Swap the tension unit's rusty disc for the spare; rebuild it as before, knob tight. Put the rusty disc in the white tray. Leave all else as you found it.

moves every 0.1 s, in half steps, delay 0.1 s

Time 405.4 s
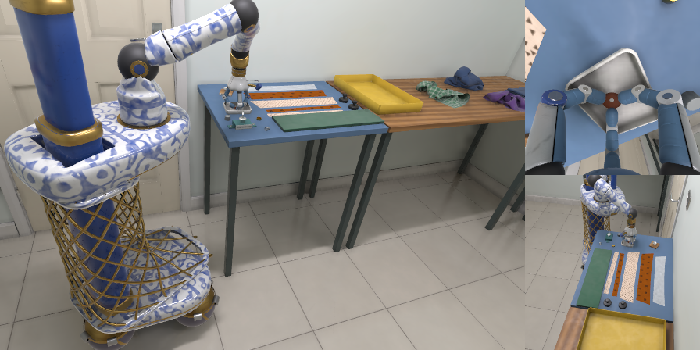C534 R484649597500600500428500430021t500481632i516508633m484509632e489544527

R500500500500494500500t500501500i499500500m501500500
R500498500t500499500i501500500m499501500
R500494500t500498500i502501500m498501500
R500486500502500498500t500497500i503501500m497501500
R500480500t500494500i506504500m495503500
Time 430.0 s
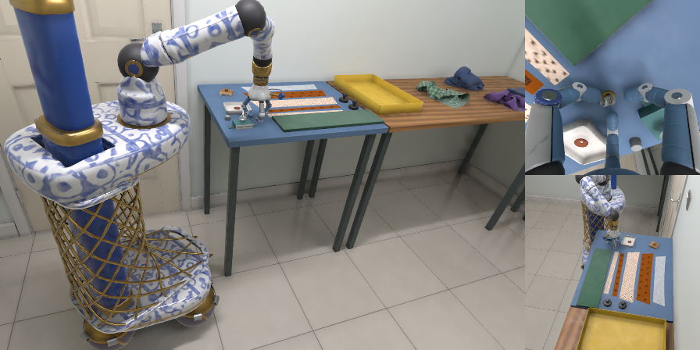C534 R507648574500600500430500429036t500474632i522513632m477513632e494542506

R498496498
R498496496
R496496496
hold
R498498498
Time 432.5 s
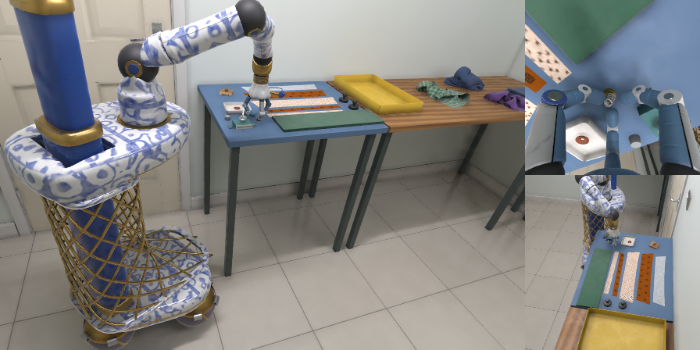C534 R507647574500600500430500429021t500480632i515509632m484509631e494542505

hold
Rt500500501i500500501m500500501
Rt500501500i498499499m501499499
R500500502t500501501i499499501m501499501
Rt500505501i496498501m503498501
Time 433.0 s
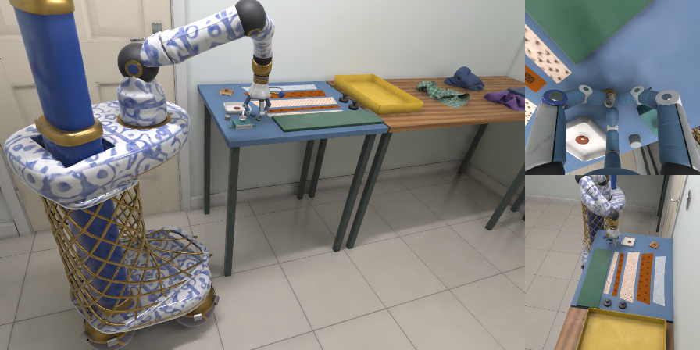C534 R507647575500600500430500429017t500482632i513508632m486508631e494542505

R502500502i497498501m503498501
R504500502t500505500i496497500m504498500
Rt500505500i495497500m504498500
Rt500501499i499499499m501499499
R500498502t500501498i497498497m503498497
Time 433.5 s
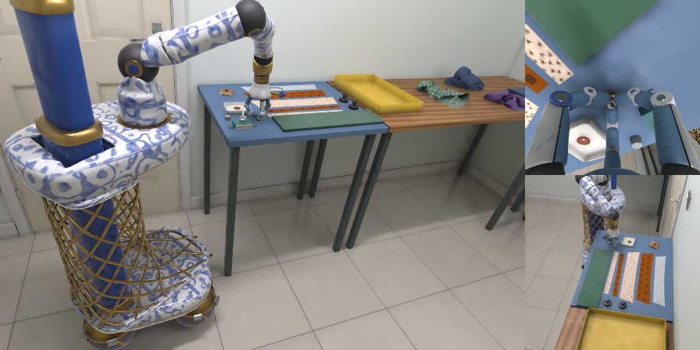C534 R508647575500600500430500429009t500487634i510506634m489506633e494542506

hold
Rm503499498
Ri498499499m502499499
hold
hold
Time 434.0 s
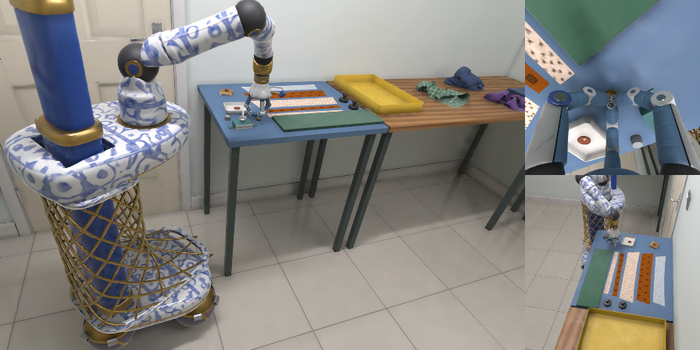C534 R508647575500600500430500429009t500486632i510506632m489506632e494542506

R500498500
R500496500
R500494500
R500494498
hold
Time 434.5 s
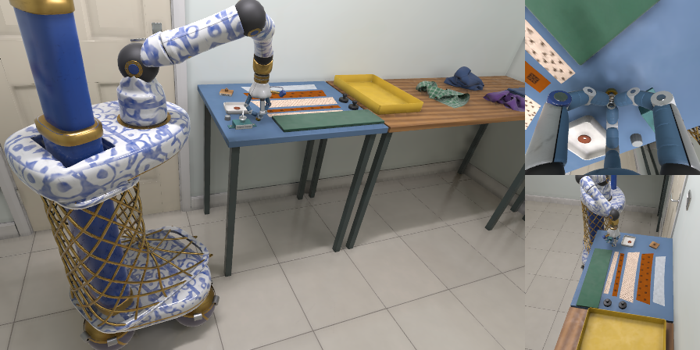C534 R508646575500600500430500429010t500486632i510506633m489506632e494542505

R500498500
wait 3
R502502502
R502504502
R502506502
R500506500
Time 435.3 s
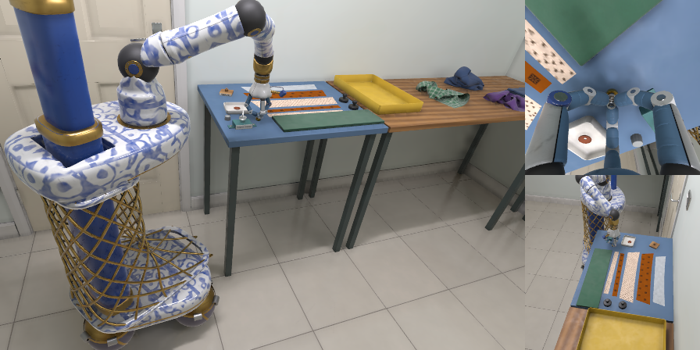C534 R508646575500600500430500429010t500486632i510506633m489506632e494542506

R500506500
R498504500
R500504500
R500506500
hold
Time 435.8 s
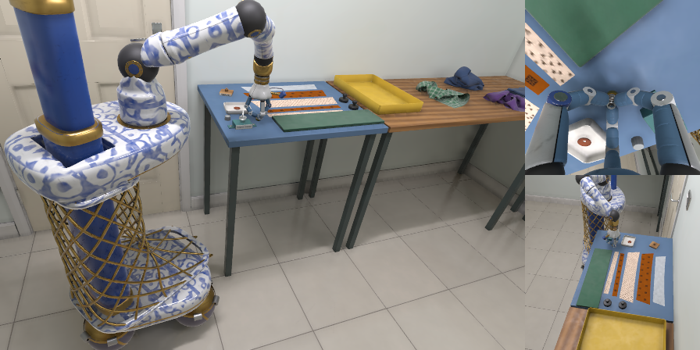C534 R508648575500600500430500429010t500486632i510506633m489506632e495543506

hold
hold
Rt500501500i499499499m501499499
Rt500499500i499500500m501500500
Ri501501500m499501500
Rt500498500i502501500m498501500
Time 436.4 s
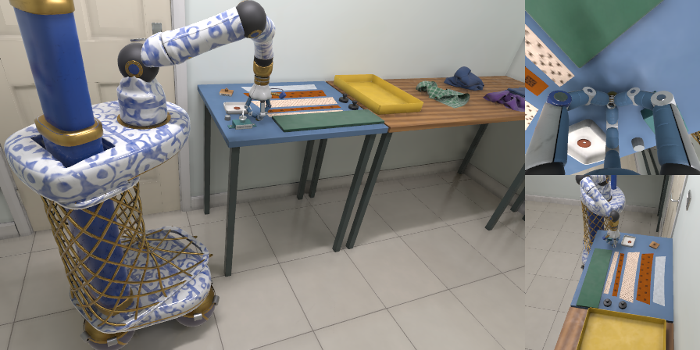C534 R508648575500600500430500429010t500485633i510506633m489506633e495543506

Rt500498500i503501500m498501500
Rt500497500i503502500m497502500
Rt500492500i508505500m493504500
Rt500490500i510506500m490506500
Rm492505500
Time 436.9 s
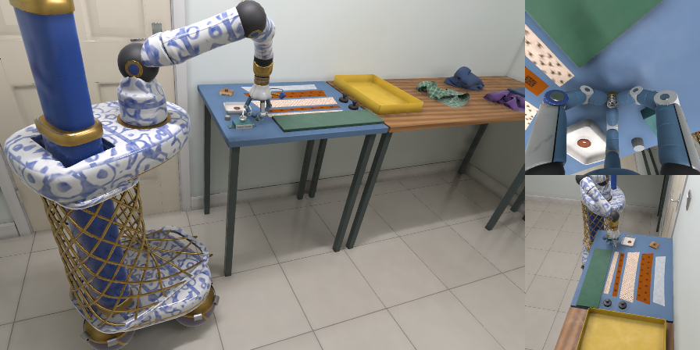C534 R508648575500600500430500429023t500479633i516509633m484509632e495543506

Rt500496500
hold
hold
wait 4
R500506500
R500512500
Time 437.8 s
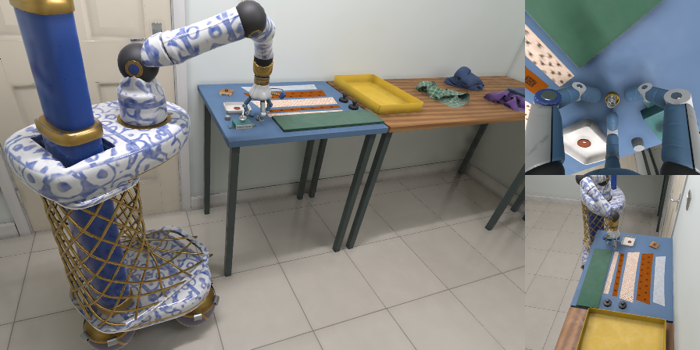C534 R508648575500600500430500429037t500473633i522513633m477513633e495544506

R500514500
R500510500
hold
hold
Rt500506500i496498500m504498500
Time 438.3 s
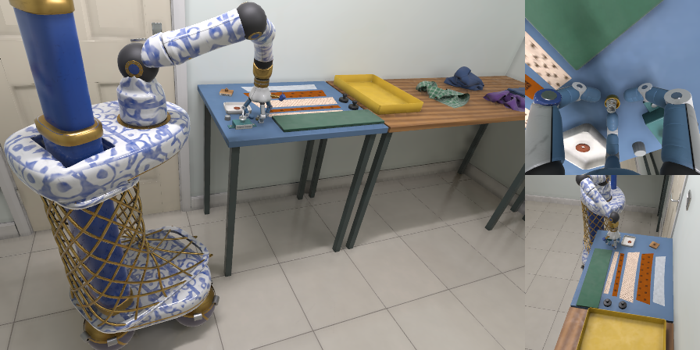C534 R508650576500600500430500429037t500473633i522513632m477513632e495545507

hold
Ri496498500
Rt500503500i496498500m504498500
Rt500502500i496498500
Rt500503500i496498500m504498500
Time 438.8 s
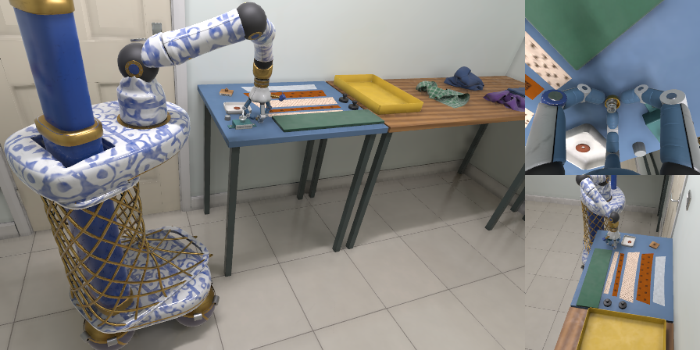C534 R508650576500600500430500429024t500480632i517510632m482510632e495545507

Rt500503500i496498500m504498500
Rt500503501i496498501m503498501
Rt500504501i496497501m503498501
Rt500500499i498499499m501499499
Rt500502497i495497496m505497496
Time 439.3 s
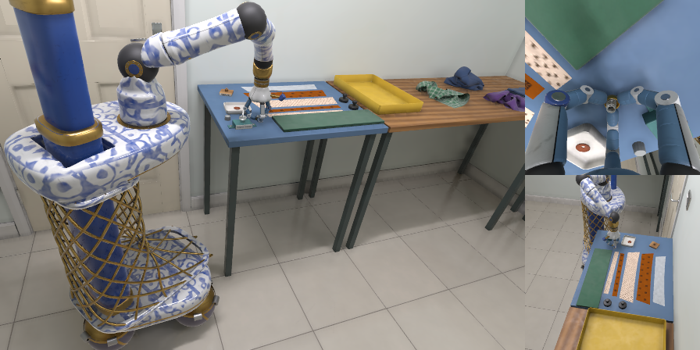C534 R508650576500600500430500429018t500483633i514508633m485509633e495544507

Rt500505495i492495493m508495493
hold
Rt500505497i493496495
Ri494496496m507496496
hold
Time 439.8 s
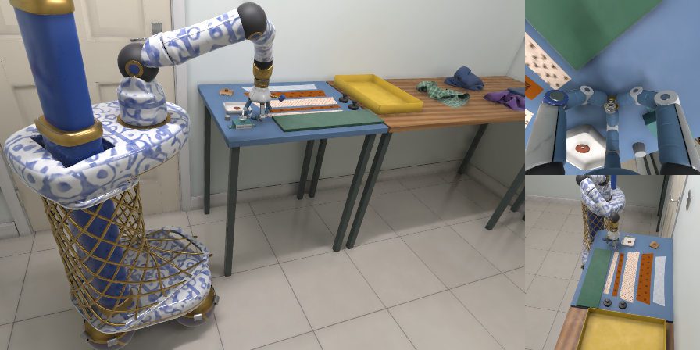C534 R508651576500600500430500429016t500483631i513507631m486508631e495545507

hold
R500496500
R500492500
R500486500
R500482500
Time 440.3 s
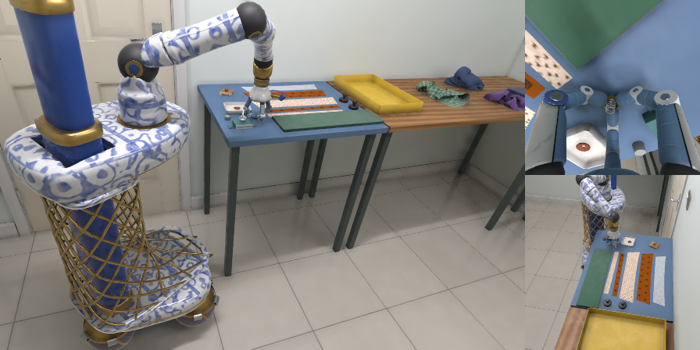C534 R508649576500600500430500429016t500483631i513507631m486508631e495544507

R500476500
R498468500
R498456500
R498444498
R491432487498496500500e485466473
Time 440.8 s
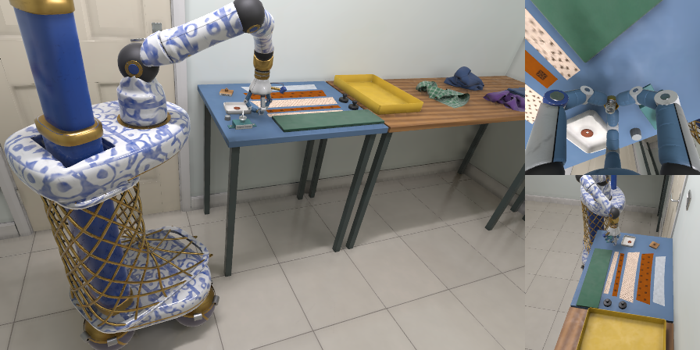C534 R508640575500600500430501429016t500483631i513507631m486508631e492538505

R479424474500490500500e480456460
R461440454500482502500
R447466437498478502500i493497496m506495496
R447488435498476502500
R454502444500480502500
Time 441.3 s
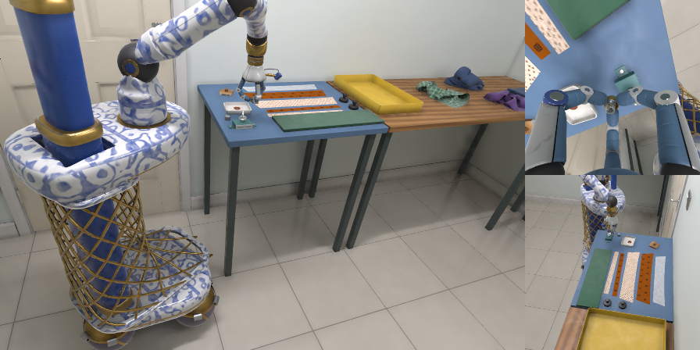C534 R498627563501600500441500419016t500483631i513507631m486508631e486526492

R466514459500486502500
R477518472498490502500
R489516487498494500500
R495514494
hold
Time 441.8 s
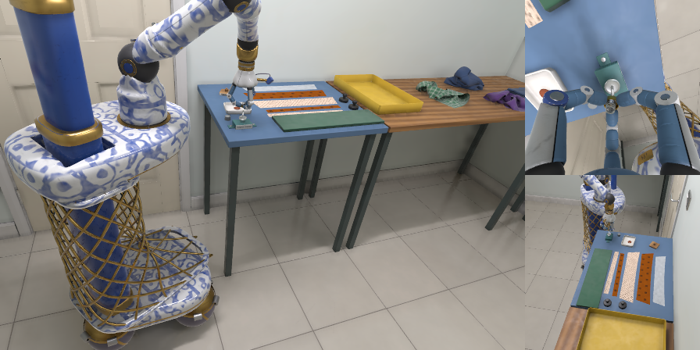C534 R492631557500600500448500414016t500483631i512508631m486508631e484525488

hold
R500500500
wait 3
R500502500
R500508500
R500510500
R500508500
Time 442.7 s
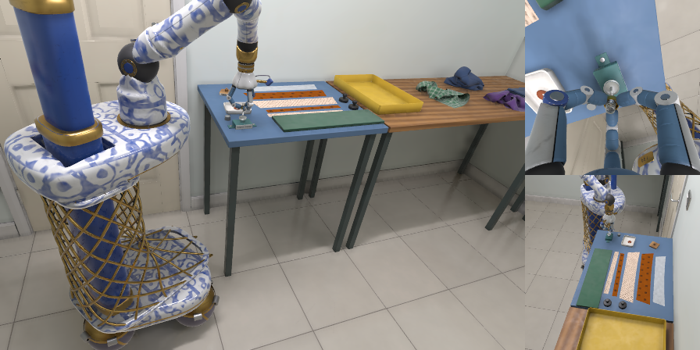C534 R492632557500600500448500415016t500483631i512508631m486507631e485526489

R500506500
R500506500
R500506500
R500504500
R500506500
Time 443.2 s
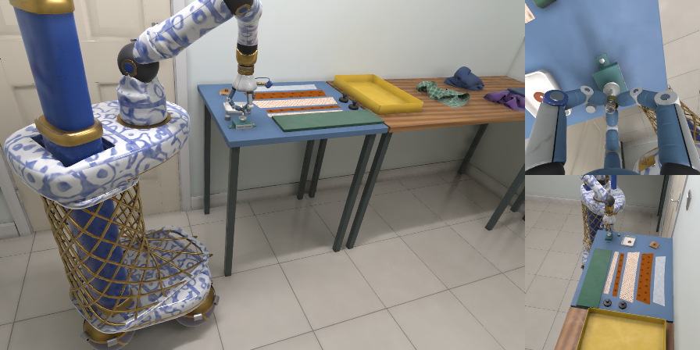C534 R492634557500600500448500414016t500483631i512508631m486507631e485527489

R500508500i494495496
R500510500
R500512500
R500512500
R500512500
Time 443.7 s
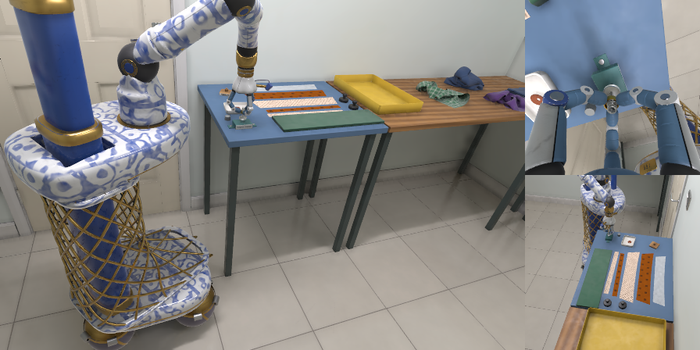C534 R492637557500600500448500415016t500483631i513507631m486508631e486528490

R500512498
R500512500e508512497
R500510500
R500510500
R500510500
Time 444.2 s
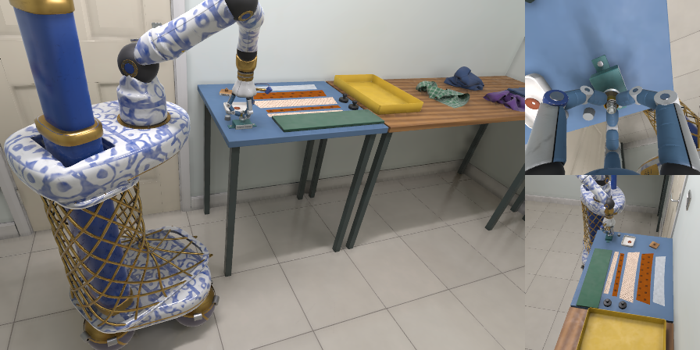C534 R493640557500600500448500415016t500483631i513507631m486508631e488530490

R500508500
R500500500
hold
hold
hold
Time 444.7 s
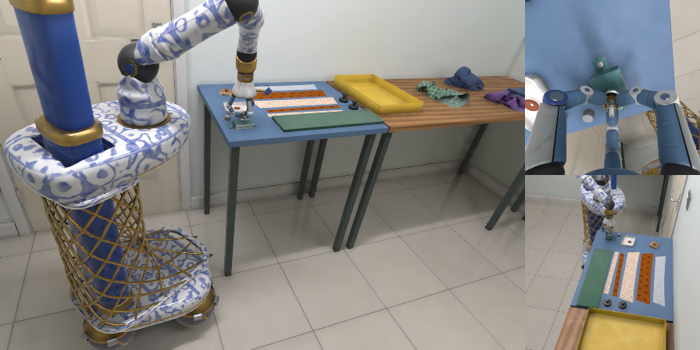C534 R492641557500600500448500415016t500483631i513507631m486508631e488530490

hold
Ri494497497m506495496
hold
Rt500502499i497499498m503498498
R500500500500504500500t500499500i500499500m501500500
R500500500500506500500i501500500m499501500
R500500500500508500500t500498500i502500500m499501500
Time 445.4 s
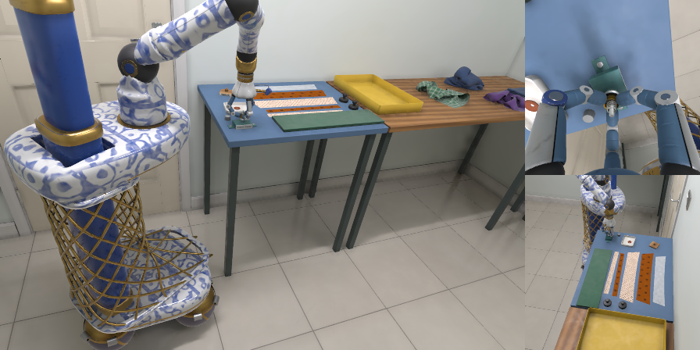C534 R492640557500600500446500416018t500481631i514507632m485508631e488530491

R500500500500508500500t500498500i502501500m498501500
R500500500500508500500t500497500i503502500m497502500
R500494500t500492501i509506501m492504501
R500486500t500491501m493504501
R500474500t500495501i506504501
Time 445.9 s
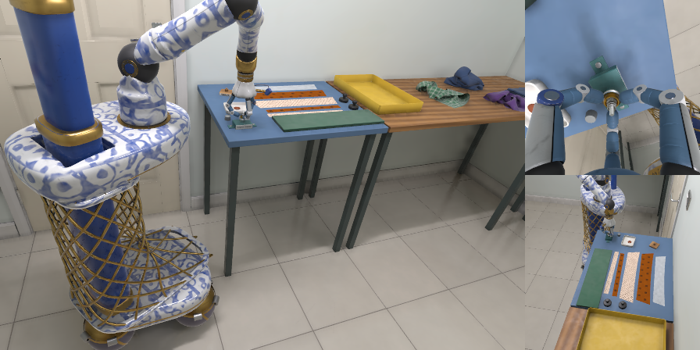C534 R492639557500600500442500419033t500474632i521512632m479512632e487529491

R500462500
R489458509502516500500t500501500
R474462521502538500500t500501500
R457474535500558500500
R448490544500572500500
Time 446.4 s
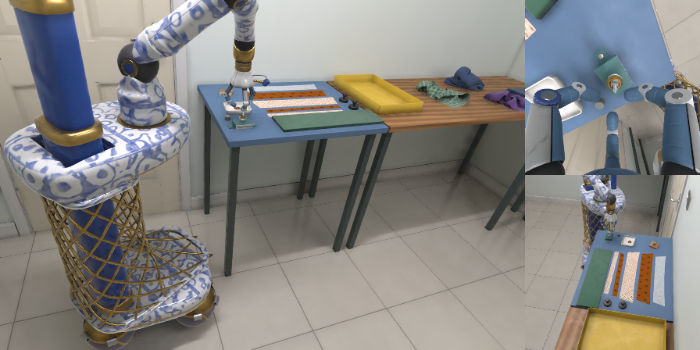C534 R487630561500600500424501435037t500473632i523513633m477513632e481522493

R446510544500574500500
R452528539500568500500
R465538528500550502500e501508550
R478544516502530502500e510518537
R491538507502514500500e513518525
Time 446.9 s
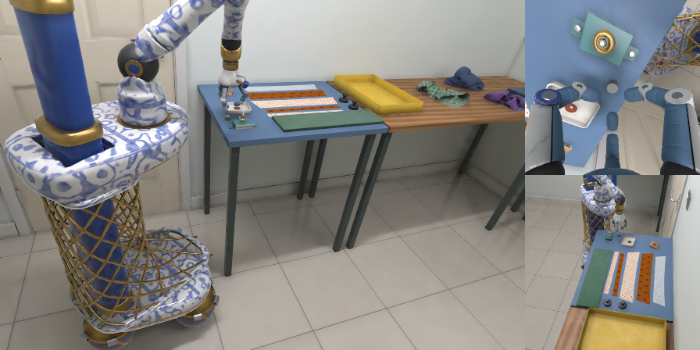C534 R477637569500600500402500480037t500473632i523513633m477513632e479521508

R496528502e508514517
R498518500
R500508500500500500500
hold
hold
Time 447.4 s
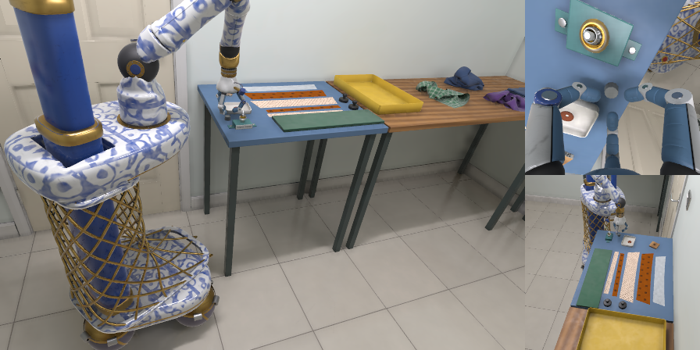C534 R476642569500600500402500482037t500473632i523513633m477513632e480523510

hold
R502512500
R502524500
R502530500
R500528500
R500522500
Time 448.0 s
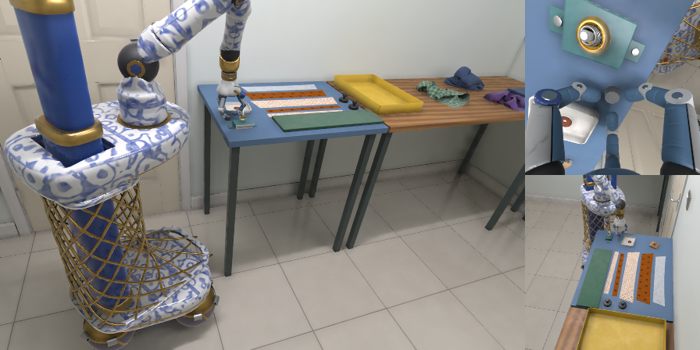C534 R477646569500600500402500482037t500473632i523513633m477513632e482526513

R500516500
R500510500
R500506500
R500504500
hold
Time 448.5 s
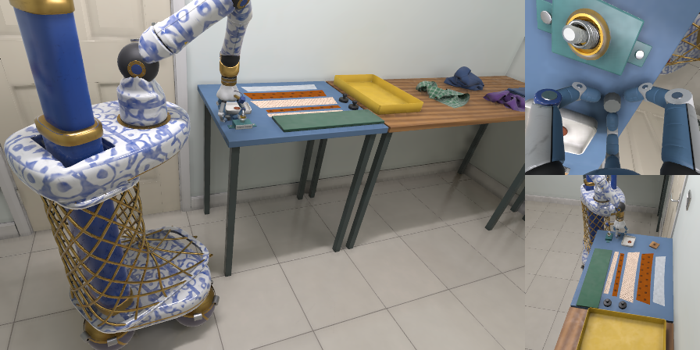C534 R477650570500600500402500482037t500473632i523513633m477513632e483527514

hold
hold
Rt500505500i496498500m504498500
hold
Ri496498500
Rt500503500i496498500m504498500
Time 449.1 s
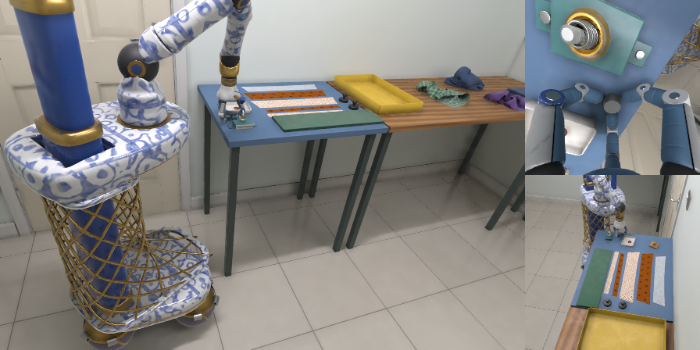C534 R477650569500600500402500482029t500478632i520511633m480511632e483527514

Rt500503500i496498500m504498500
Rt500503500i496498500m504498500
Rt500503500i496498500m504498500
Rt500504500i496498500m504497500
Rt500499500i499500500m500499500
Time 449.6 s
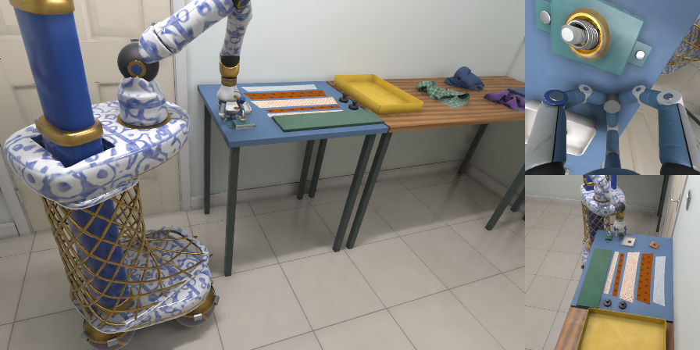C534 R477650569500600500402500482020t500482633i515509633m485509633e483527514

Rt500502498i495497497m505497497
Rt500506496i490494493m509495493
Rt500509494i488493491m513494491
Rm512494492
hold
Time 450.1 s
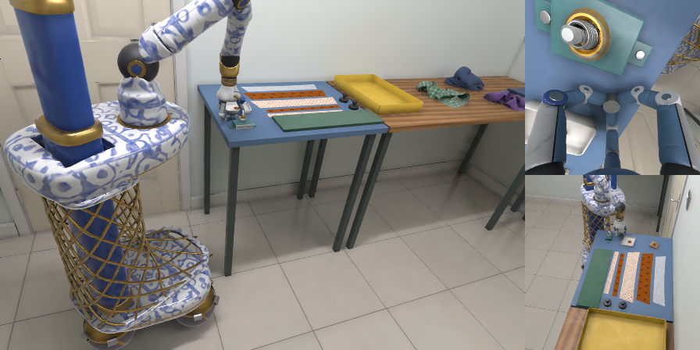C534 R477650569500600500402500482019t500482632i514508632m485508632e483527514

hold
R500496500
R500492500i489493492
R500486500
R500484500
R500480500
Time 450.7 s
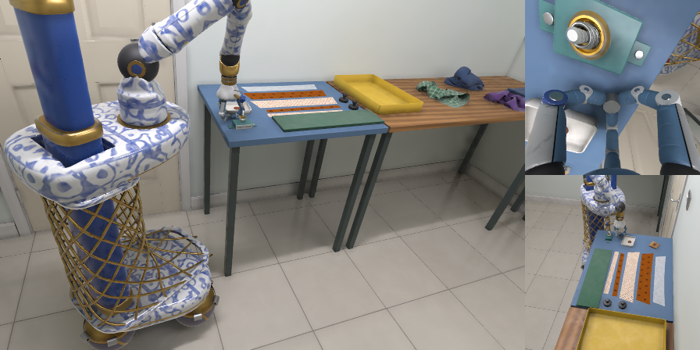C534 R477648569500600500402500482019t500482632i514509632m485508632e482526513

R500474498
R500464498
R500454500
R504442498500494500500
R509434491500484500500
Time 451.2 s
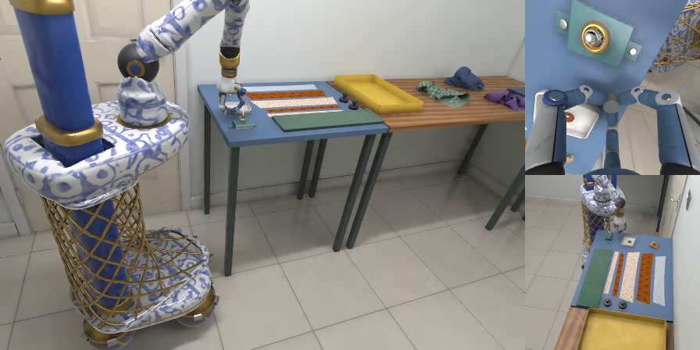C534 R477639569500600500402500482019t500482632i514509632m485508632e478520508

R522438480500464502500e496486442
R535452472498444502500e510502437
R545472465498434500500e518514440
R546490463498430500500
R543504465500436500500
